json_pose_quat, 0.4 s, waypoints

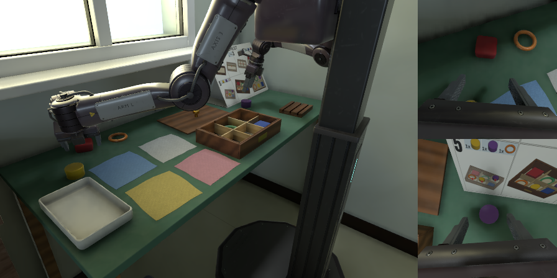R 404 -393 102, 25 5 -97, 17 -99 0, 75. L 564 401 72, 48 -31 -82, -53 -85 1, 85. Base. Camera -225 786 482, 53 -72 -45, -81 -59 0
{"right": {"position": [0.404, -0.393, 0.102], "rotation": [0.012, -0.988, -0.085, -0.129], "gripper": 0.075}, "left": {"position": [0.564, 0.401, 0.072], "rotation": [0.087, 0.917, -0.260, 0.289], "gripper": 0.085}, "base": [0.000, 0.000, 0.000]}

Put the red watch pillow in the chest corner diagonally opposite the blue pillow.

{"right": {"rotation": [0.011, -0.988, -0.085, -0.130]}, "left": {"position": [0.633, 0.365, 0.033], "rotation": [0.084, 0.916, -0.264, 0.291]}}
